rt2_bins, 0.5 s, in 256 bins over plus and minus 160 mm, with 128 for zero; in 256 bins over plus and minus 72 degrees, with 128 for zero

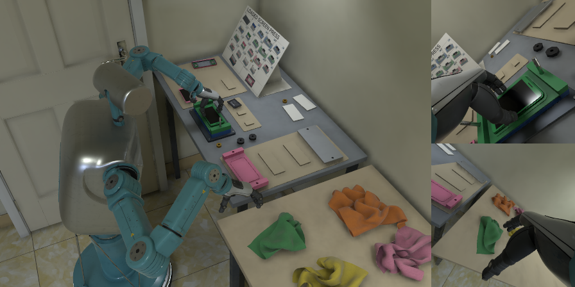R 474 -370 194, 0 0 -100, 100 0 0, 96, tips 15 -12 123, 21 106 124, 4 106 125. L 525 281 64, 0 -1 -100, -98 -18 0, 55, tips 15 -11 124, 21 -80 126, 4 -81 125. Base. Camera 215 -1255 1318, 15 72 -68, 97 -23 -2

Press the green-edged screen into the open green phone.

0 128 128 128 128 128 128 0 128 128 128 128 128 128 128 128 128 128 128 134 128 128 128 115 128 127 128 128 128 128 128 128 128 128 128 128
